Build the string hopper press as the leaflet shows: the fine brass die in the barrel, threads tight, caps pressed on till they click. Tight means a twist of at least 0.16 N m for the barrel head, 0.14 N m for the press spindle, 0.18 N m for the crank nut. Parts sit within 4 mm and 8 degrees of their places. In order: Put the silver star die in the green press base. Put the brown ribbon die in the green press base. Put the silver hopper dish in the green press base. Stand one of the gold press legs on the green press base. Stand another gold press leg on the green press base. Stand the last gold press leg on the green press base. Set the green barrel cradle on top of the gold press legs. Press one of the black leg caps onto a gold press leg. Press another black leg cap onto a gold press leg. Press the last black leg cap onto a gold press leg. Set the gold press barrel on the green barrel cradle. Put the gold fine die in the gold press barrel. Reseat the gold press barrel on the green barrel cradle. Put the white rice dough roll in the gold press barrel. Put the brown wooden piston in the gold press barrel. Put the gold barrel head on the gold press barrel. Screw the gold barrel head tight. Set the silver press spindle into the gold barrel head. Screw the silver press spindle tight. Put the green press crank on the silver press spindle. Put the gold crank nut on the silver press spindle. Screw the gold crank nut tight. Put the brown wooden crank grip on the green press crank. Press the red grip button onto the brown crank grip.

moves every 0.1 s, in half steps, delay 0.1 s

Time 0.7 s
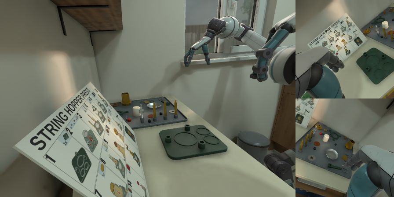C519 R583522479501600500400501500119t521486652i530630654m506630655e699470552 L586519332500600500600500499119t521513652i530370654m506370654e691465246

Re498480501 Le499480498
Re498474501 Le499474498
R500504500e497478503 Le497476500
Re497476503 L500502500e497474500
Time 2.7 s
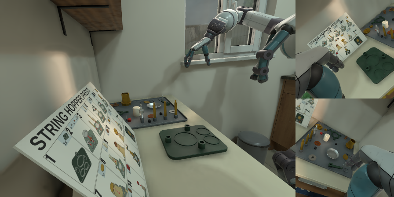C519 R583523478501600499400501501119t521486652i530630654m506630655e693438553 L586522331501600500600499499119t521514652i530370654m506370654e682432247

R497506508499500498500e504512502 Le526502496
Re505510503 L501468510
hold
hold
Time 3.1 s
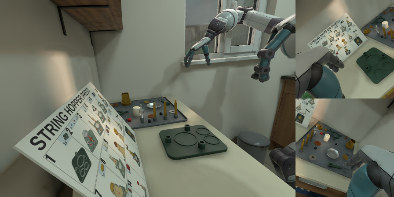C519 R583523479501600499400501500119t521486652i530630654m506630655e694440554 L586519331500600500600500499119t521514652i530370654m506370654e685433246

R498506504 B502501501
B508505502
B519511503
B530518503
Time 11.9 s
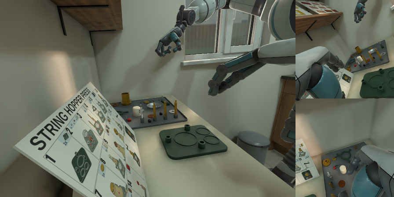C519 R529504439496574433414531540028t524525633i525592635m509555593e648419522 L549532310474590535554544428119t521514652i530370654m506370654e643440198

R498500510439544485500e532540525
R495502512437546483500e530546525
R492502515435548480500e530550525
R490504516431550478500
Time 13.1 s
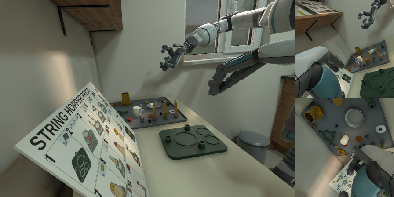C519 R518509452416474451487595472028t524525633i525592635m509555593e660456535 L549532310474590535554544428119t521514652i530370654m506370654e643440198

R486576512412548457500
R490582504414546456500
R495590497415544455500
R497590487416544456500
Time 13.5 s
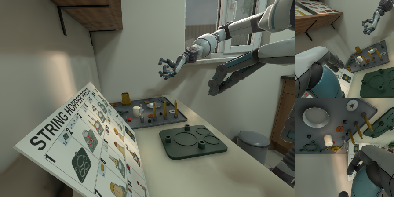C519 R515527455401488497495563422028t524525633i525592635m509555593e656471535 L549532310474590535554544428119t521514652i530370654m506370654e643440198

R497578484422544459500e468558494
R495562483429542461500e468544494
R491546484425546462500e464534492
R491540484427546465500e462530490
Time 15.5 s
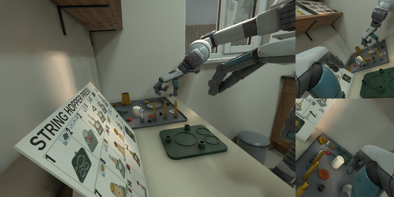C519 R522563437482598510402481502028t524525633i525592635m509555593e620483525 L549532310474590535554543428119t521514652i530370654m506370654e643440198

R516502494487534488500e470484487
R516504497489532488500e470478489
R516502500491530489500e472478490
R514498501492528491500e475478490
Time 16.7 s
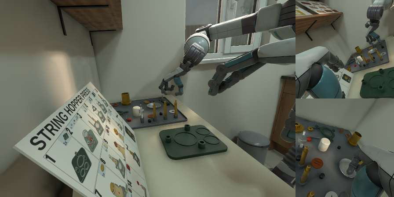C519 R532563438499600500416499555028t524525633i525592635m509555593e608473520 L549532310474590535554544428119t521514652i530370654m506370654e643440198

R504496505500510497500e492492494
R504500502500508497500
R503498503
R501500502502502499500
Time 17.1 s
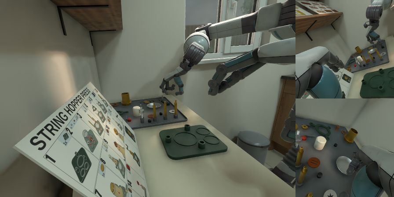C519 R532562438501600500420500559028t524525633i525592635m509555593e607472519 L549532310474590535554544428119t521514652i530370654m506370654e643440198

R501500502
hold
hold
hold
R500502500500484500500
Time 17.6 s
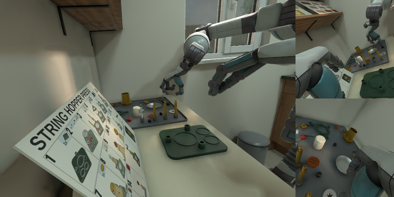C519 R532562438501600501420500560028t524525633i525592635m509555593e607472519 L549532310474590535554544428119t521514652i530370654m506370654e643440198

R500506500500468500500e529494517 L500498500501498502500
R501508502500462500500
R500506500498460501500
R500504500498460501500
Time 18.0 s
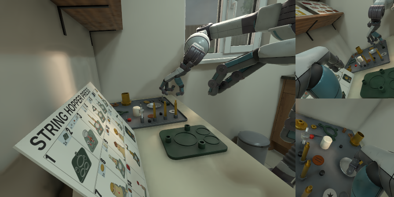C519 R533564438501600501409501541028t524525633i525592635m509555593e613471522 L549532310473590535554544428119t521514652i530370654m506370654e644442197

R500508500498460501500
R498508501498460501500
R498508501498460501500e534494515
R501506502498462501500e533494514
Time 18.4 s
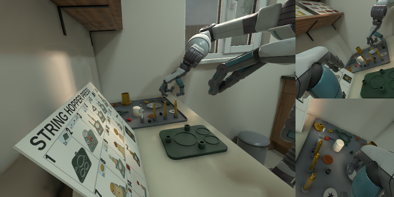C519 R532565438501600501401500514028t524525633i525592635m509555593e620471526 L549532310473590535554544429119t521514652i530370654m506370654e644442197

R500506500497462500500
R501508502499460498500
R501510502500460500500
R498508501498460501500 L498500501
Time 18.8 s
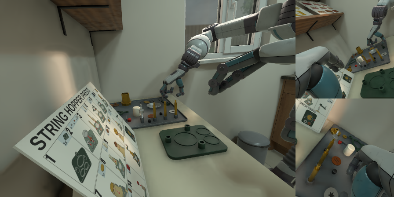C519 R533567438501600501401501485028t524525633i525592635m509555593e625471528 L549532310473590535554544429119t521514652i530370654m506370654e644442197

R499506498497460500500
R498506501497462500500
R498506501500462500500
R498508501500462500500
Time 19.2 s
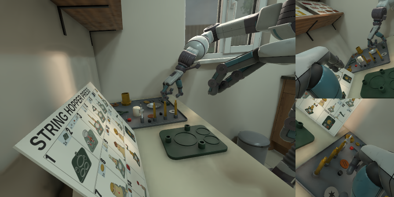C519 R533568438500600501409501458028t524525633i525592635m509555593e628471529 L549532310473590535554544428119t521514652i530370654m506370654e644442197

R500508500499460498500
R500508500499462498500
R500506500498462501500
R500508500500462500500
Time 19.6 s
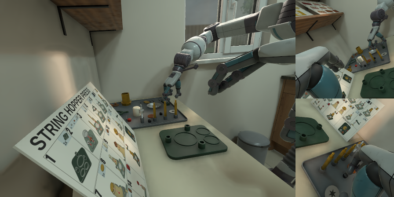C519 R533570438500600501424501435028t524525633i525592635m509555593e627469528 L549532310473590535554544428119t521514652i530370654m506370654e644442197

R500508500499460498500
R500508500499460498500
R498508501500460500500
R498510501502460499500
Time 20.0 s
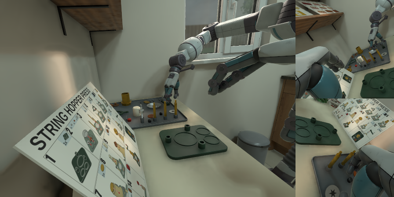C519 R533571438500600500446500416028t524525633i525592635m509555593e623470527 L549532310473590535554544428119t521514652i530370654m506370654e644442197

R500508500502462499500
R502508499499462498500
R500508500499460498500
R498508501500460500500
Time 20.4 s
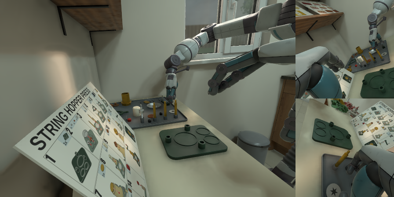C519 R533573438500600500472500404028t524525633i525592635m509555593e618472525 L549532310473590535554544428119t521514652i530370654m506370654e644442197

R500508500502462499500
R500508500502462499500e467504484
R499510498502462499500e462502480
R497512500500468500500e470504484
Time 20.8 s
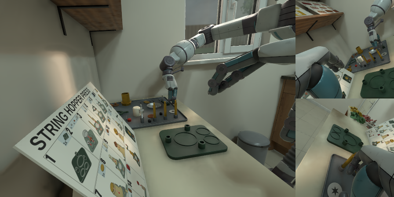C519 R533575438500600500500500400028t524525633i525592635m509555593e612474522 L549532311473590535554544428119t521514652i530370654m506370654e644442197

R500516500500476500500
R501510502502488499500
R500504500502496499500
hold
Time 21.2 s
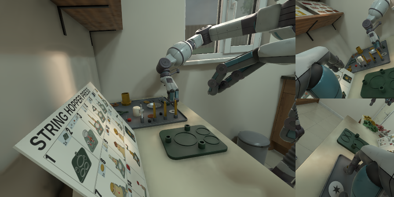C519 R533577438500600500514500401028t524525633i525592635m509555593e608475520 L549532310473590535554544428119t521514652i530370654m506370654e644442197

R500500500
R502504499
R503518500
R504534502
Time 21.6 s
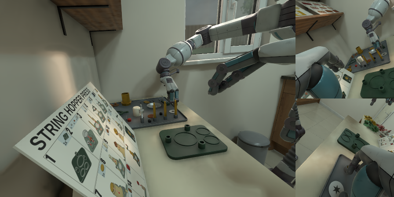C519 R533577438500600500514500401028t524525633i525592635m509555593e608475520 L549532310473590535554544428119t521514652i530370654m506370654e644442197

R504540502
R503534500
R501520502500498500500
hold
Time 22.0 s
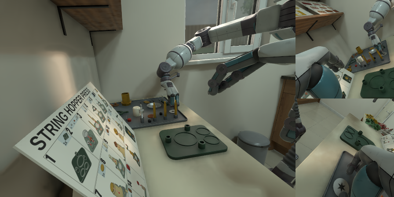C519 R533585438500600500514500401028t524525633i525592635m509555593e607478519 L549532311473590535554544428119t521514652i530370654m506370654e644442197

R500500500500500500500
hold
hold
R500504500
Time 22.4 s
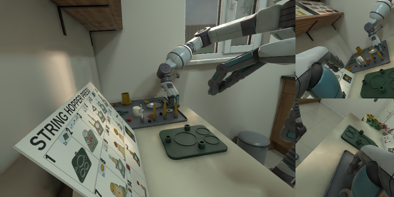C519 R534585438501600500515500401028t524525633i525592635m509555593e607478519 L549532310473590535554544428119t521514652i530370654m506370654e644442197

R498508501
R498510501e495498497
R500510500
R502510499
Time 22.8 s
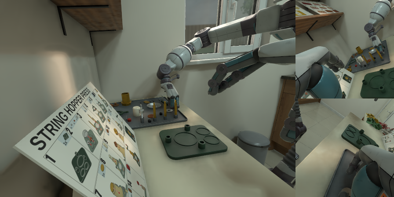C519 R533587439501600500515500401028t524525633i525592635m509555593e606478518 L549532311473590535554544428119t521514652i530370654m506370654e644442197

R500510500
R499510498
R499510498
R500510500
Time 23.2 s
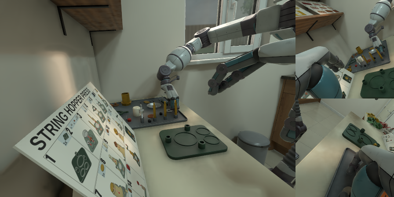C519 R533589438501600500515500401028t524525633i525592635m509555593e605479518 L549532310473590535554544428119t521514652i530370654m506370654e644442197

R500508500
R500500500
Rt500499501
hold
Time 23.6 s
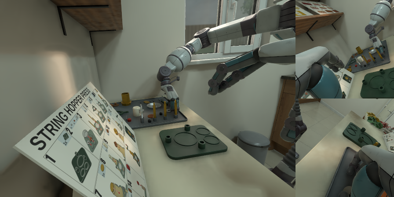C519 R533589439501600501515500401028t524525633i525592635m509555593e605480518 L549532310473590535554544428119t521514652i530370654m506370654e644442197

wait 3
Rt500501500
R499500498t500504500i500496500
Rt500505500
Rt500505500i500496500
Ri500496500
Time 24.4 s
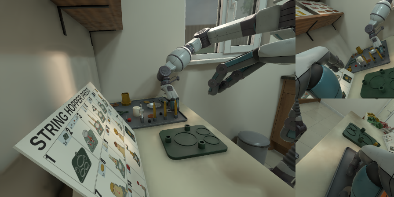C519 R533589438501600500515500401023t524528633i525589635m509555593e605480518 L549532311473590535554544428119t521514652i530370654m506370654e644442197

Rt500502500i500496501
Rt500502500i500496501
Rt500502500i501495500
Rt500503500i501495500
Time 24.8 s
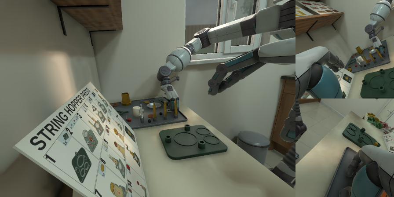C519 R533589438501600500515500401018t524531633i525584636m509555593e605480518 L549532310473590535554544428119t521514652i530370654m506370654e644442197

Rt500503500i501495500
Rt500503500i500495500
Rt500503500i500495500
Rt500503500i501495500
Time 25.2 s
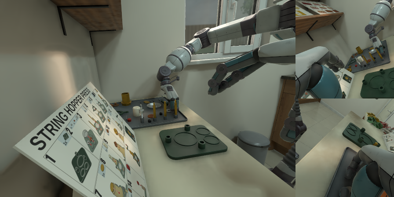C519 R533589438501600500515500401011t524535633i526578635m509555593e605480518 L549532310473590535554544428119t521514652i530370654m506370654e644442197

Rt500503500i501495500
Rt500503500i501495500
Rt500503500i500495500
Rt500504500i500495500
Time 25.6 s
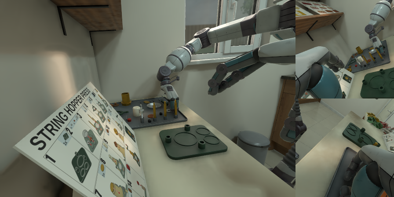C519 R533589438501600500515500401005t524538633i527572636m509555593e605480518 L549532310473590535554544428119t521514652i530370654m506370654e644442197

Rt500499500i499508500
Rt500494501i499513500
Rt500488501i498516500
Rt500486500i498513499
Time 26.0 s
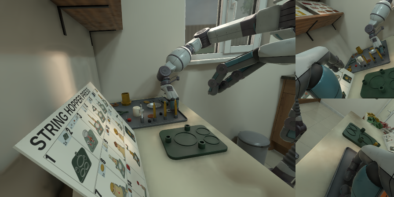C519 R533589438501600500515500401009t524537633i526579636m509555593e605480518 L549532310473590535554544428119t521514652i530370654m506370654e644442197

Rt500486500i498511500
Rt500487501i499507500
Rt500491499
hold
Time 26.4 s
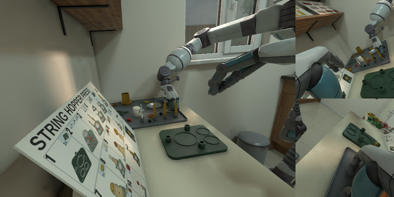C519 R533589438501600500515500401032t524521634i524592635m509555593e605480518 L549532310473590535554544428119t521514652i530370654m506370654e644442197

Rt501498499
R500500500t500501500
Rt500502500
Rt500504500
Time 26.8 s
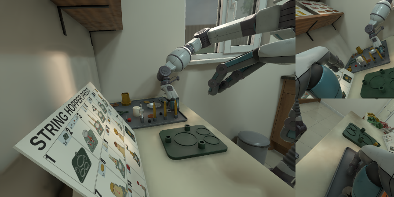C519 R533589438501600500515500401034t524519633i524592635m509555593e605480518 L549532310473590535554544428119t521514652i530370654m506370654e644442197

Rt500505500
R500498500
R500494500
R500484500
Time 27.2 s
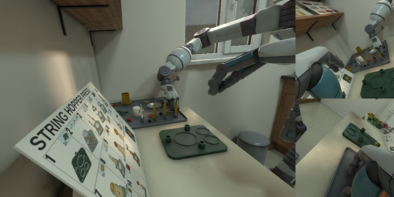C519 R533589438501600500515500401029t524524633i524592635m509555593e606479518 L549532310473590535554544428119t521514652i530370654m506370654e644442197

R500472500
R500460500500500497500
R500458500
R500466500
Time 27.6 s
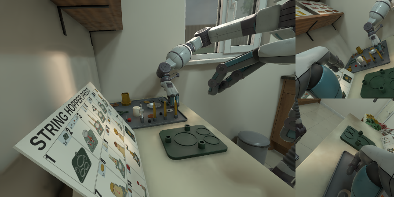C519 R533581438501600500515500401029t524524633i524592635m509555593e607477519 L549532311473590535554544429119t521514652i530370654m506370654e644442197

R501486502
R501510502
R500520500e493502495
R500514500e495498497
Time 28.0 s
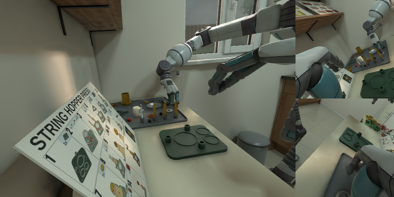C519 R534582438502600500515500401029t524524633i524592635m509555593e607477519 L549532311473590535554544428119t521514652i530370654m506370654e644442197

hold
hold
R500500500
R497494503
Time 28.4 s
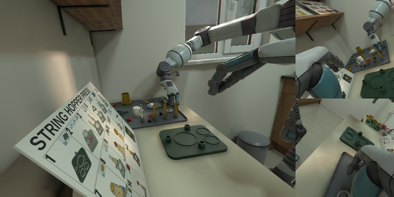C519 R533582439502600500515500401029t524524633i524592635m509555593e607477519 L549532310473590535554544429119t521514652i530370654m506370654e644442197

R494480505
R484474512500502503500
R472490522
R471512525
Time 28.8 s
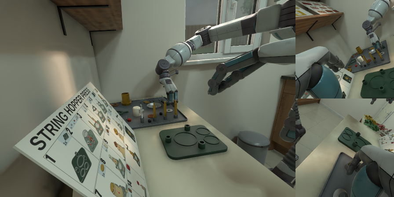C519 R530579441500600500514500401029t524524633i524592635m509555593e608476519 L549532310473590535554544429119t521514652i530370654m506370654e644442197

R481526514
R491528505
hold
hold
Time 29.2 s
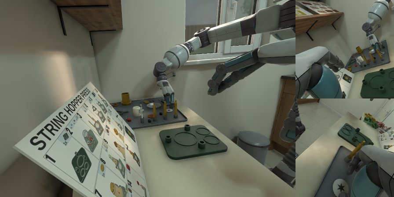C519 R527583443501600500514500401029t524524633i524592635m509555593e605479518 L549532311473590535554544428119t521514652i530370654m506370654e644442197

hold
hold
R500502500
R500504500
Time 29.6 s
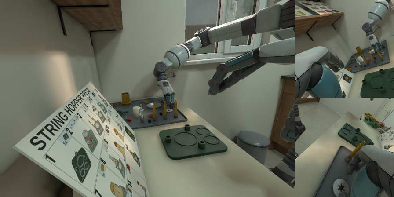C519 R528583443500600500514500401029t524524633i524592635m509555593e606478518 L549532310473590535554544428119t521514652i530370654m506370654e644442197

R501506502
R503506500500498500500
R502508499
R500510500e495496497
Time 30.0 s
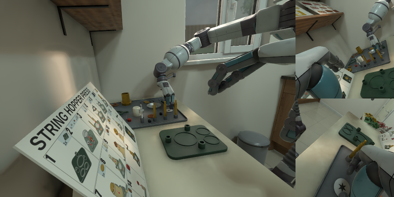C519 R528585443500600500515500401029t524524633i524592635m509555593e605479518 L549532310473590535554544428119t521514652i530370654m506370654e644442197

R500510500
R500508500
R500510500
R498512501
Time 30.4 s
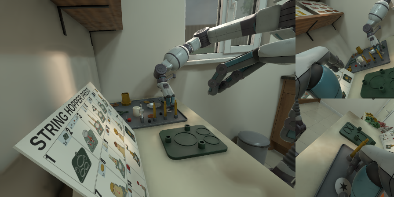C519 R528587443501600500515500401029t524524633i524592635m509555593e604479517 L549532310473590535554544428119t521514652i530370654m506370654e644442197

R500512500
R501512502
R500510500
R500510500
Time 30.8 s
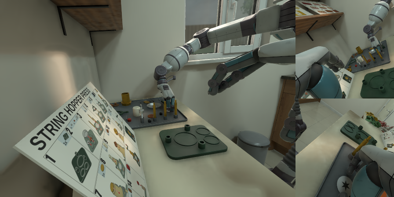C519 R528589443501600500515500401029t524524633i524592635m509555593e604480517 L549532310473590535554544428119t521514652i530370654m506370654e644442197

R500510500
R500510500
R500510500
R500500500
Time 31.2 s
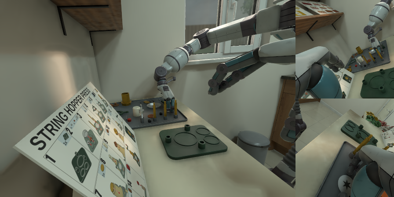C519 R528590443501600500515500401029t524524633i525592634m509555593e603481516 L549532310473590535554544429119t521514652i530370654m506370654e644442197

hold
hold
hold
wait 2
R497500500t500502500i500498500
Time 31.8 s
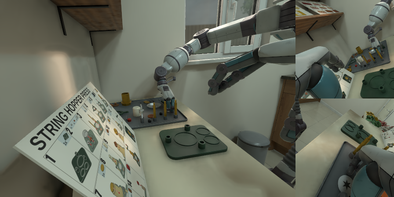C519 R528590443501600500515500401029t524524633i524592635m509555593e604481516 L549532310473590535554544429119t521514652i530370654m506370654e644442197

R496500498t500505500i501495500
R496500498
Rt500501500i501495500
Rt500501500i500498500
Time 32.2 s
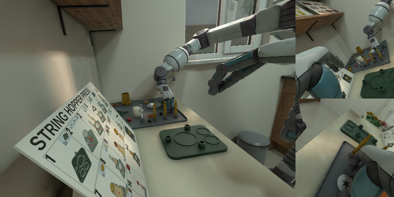C519 R527590443501600500515500401025t524526633i525588635m509555593e603481516 L549532310473590535554544428119t521514652i530370654m506370654e644442197

Rt500505499i500495498m500500497
Rt501510498i501492497m500499496
Rt501511497i502491496
R500500500t501512497i502489496m500500496
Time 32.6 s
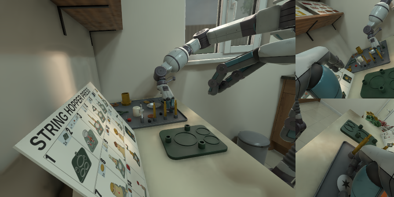C519 R527590443500600500515500401024t525527634i525588635m509554589e603481516 L549532311473590535554544428119t521514652i530370654m506370654e644442197

R500488500500502500500m500500496
R502474499500506500500m500500496
R502454496500514500500m500500496
R503440492500522500500
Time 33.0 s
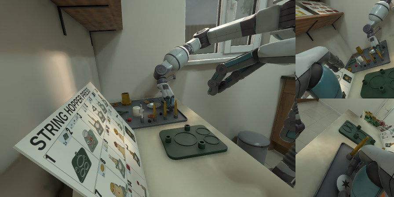C519 R527585442501600501510501401024t525527634i525588635m509554584e606479518 L549532310473590535554544429119t521514652i530370654m506370654e644442197

R505426485500530500500m500500496e537464524
R508420482500536500500e544460526
R507416478498538501500m500501497e545464524
R509418474498538501500e543470521
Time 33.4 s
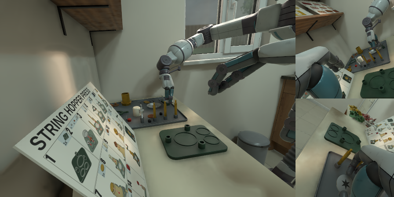C519 R529569439500600501486501401024t525527634i525588635m509554580e614471523 L549532311473590535554545429119t521514652i530370654m506370654e644442197

R515432460497536500500e532474515
R521446445497536500500
R524468431500538500500
R526486421500538500500
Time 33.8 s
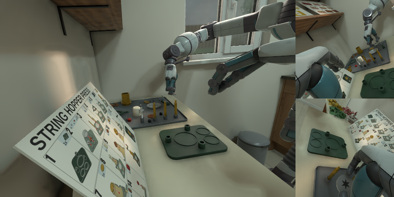C519 R532557428500600501460501409024t525527634i525588635m509555579e619466525 L549532311473590535554544428119t521514652i530370654m506370654e644442197

R528498417500536500500
R529500418498536501500e477508489
R531504420498536501500e474528488
R531510420498538501500e466542482
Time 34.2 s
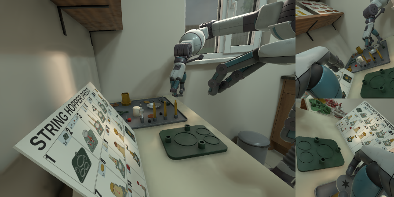C519 R538557411501600501437501422024t525527634i525588635m509555579e614468523 L549532310473590535554544428119t521514652i530370654m506370654e644442197

R528514420498538501500e452540473
R527518418498538501500e439532463
R528528420500538500500
R526532421500538500500
